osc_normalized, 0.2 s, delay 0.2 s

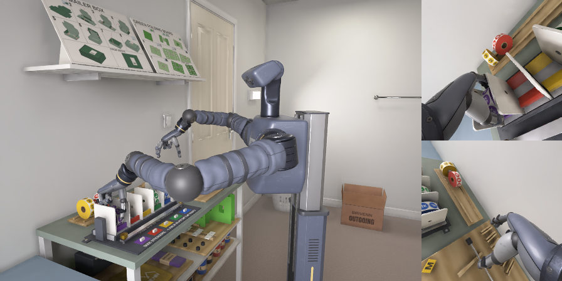R 480 -332 193, 0 0 -100, 100 -1 0, 90, tips 15 -6 124, 24 99 126, 7 99 125, -10 40 66, -21 39 59. L 630 108 78, 8 14 -99, -88 47 -1, 71, tips 15 -3 125, 23 -90 125, 6 -89 125, -11 -42 56, -22 -42 50. Base. Camera 300 1069 492, -2 -99 -16, -100 2 0

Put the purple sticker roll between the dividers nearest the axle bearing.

[0.000, 0.000, 0.000, 0.000, 0.000, 0.000, -0.88, 0.000, 0.000, 0.000, 0.000, 0.000, 0.000, 0.000, 0.000, 0.000, 0.000, 0.000, 0.000, 0.000, 0.000, 0.000, 0.001, 0.000, 0.019, 0.000, 0.000, 0.000, -0.60, 0.000, 0.031, -0.001, 0.001, -0.022, -0.001, 0.000, -0.022, 0.000, 0.000, 0.000, 0.000, 0.000, 0.000, 0.000, 0.000, 0.000, 0.000]
